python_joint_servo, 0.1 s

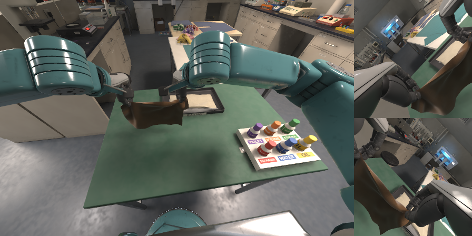R joints 98 30 -74 123 51 -99 78, 505 -68 986, 11 0 -99, 99 11 11, 0, tips 15 39 123, 21 54 125, 4 55 124. L joints 106 40 -81 127 56 -90 79, 506 113 989, 12 0 -99, -99 11 -11, 0, tips 16 -42 123, 21 -56 125, 4 -53 124. Torso joints 214. Base. Head -8 50. Camera 185 -11 1263, 64 -9 -77, -14 -99 0
right.servo_j([1.712, 0.517, -1.284, 2.154, 0.889, -1.726, 1.366])
right.gripper.move(0.000)
right.move_thumb(0.015, 0.039, 0.123)
right.move_index(0.021, 0.054, 0.125)
right.move_middle(0.004, 0.055, 0.124)
left.servo_j([1.854, 0.700, -1.420, 2.223, 0.980, -1.574, 1.376])
left.gripper.move(0.000)
left.move_thumb(0.016, -0.042, 0.123)
left.move_index(0.021, -0.056, 0.125)
left.move_middle(0.004, -0.053, 0.124)
torso.move(0.214)
base.move(0.000, 0.000, 0.000)
head.move(-0.139, 0.872)

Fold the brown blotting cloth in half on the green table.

right.servo_j([1.703, 0.589, -1.269, 2.171, 0.892, -1.695, 1.324])
right.move_thumb(0.016, 0.045, 0.121)
right.move_index(0.020, 0.049, 0.123)
right.move_middle(0.004, 0.052, 0.123)
left.servo_j([1.870, 0.624, -1.441, 2.171, 0.964, -1.575, 1.403])
left.move_thumb(0.016, -0.050, 0.120)
left.move_index(0.020, -0.048, 0.122)
left.move_middle(0.004, -0.051, 0.123)
head.move(-0.141, 0.872)
